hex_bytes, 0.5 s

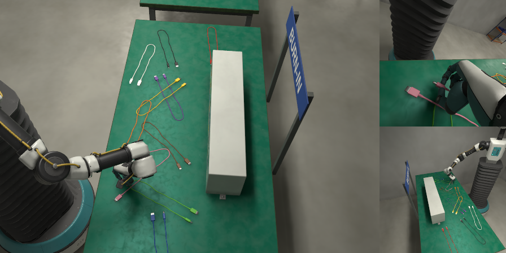R -230 1318 650, -10 99 -10, -74 0 68, 0, tips 18 34 106, 20 54 109, 7 44 63, -10 41 57, -21 41 52. Base. Camera 1344, 3 82 57, 100 -3 0

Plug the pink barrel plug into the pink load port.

5EE7907A775E7F5C82FFF7FE7F48018008008008008008007F781B7E97FB80C7F3800800800
